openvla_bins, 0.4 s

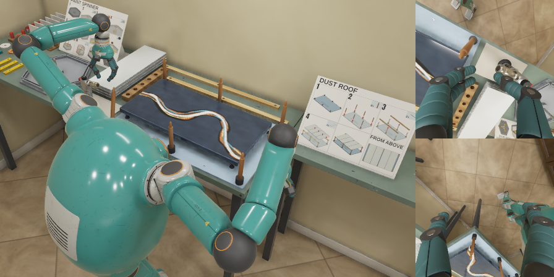R 176 176 1129, -3 76 65, -91 24 -33, 126, tips 0 -75 146, 12 74 147, -12 74 147. L -442 -266 1704, -10 80 59, -99 -16 5, 31, tips 0 25 145, 12 -24 147, -12 -24 146. Base. Camera 2000, 3 -76 -65

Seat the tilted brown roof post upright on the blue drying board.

128 128 128 128 128 128 255 128 128 128 128 128 128 128 128 128 158 145 114 117 137 140 64 128 128 128 128 128 128 128 128 128 128 128 128
